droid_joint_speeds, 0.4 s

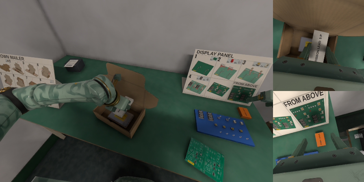R joints 86 74 -92 66 105 -57 20, 550 -617 910, 45 -9 -89, -20 -98 0, 80. L joints 73 41 -76 132 85 -107 96, 430 103 947, 40 -18 -90, -40 -92 0, 48. Torso joints 313. Base. Camera 155 8 1349, 68 7 -73, 11 -99 0

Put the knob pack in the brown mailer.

[-0.40, -0.18, -0.01, -0.24, 0.01, 0.48, -0.24, 0.41, -0.44, 0.02, -0.12, -0.17, -0.68, 0.36, -0.29, 0.60, 0.000, 0.000, 0.000, 0.000]
